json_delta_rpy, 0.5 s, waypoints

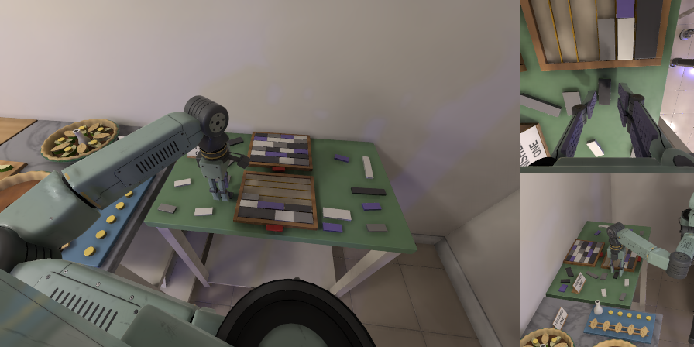R 529 266 838, 0 0 -100, -98 -21 0, 36. Base. Head 22 48. Camera 229 29 1314, 62 25 -74, 37 -93 0

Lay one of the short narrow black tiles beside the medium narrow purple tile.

{"arm": {"position": {"x": 5.3, "y": 1.0, "z": -8.6}, "rotation": {"roll": 0.1, "pitch": 0.0, "yaw": -1.3}}, "base": {"forward": -0.2, "left": 0.1, "turn_left": 0.0}}
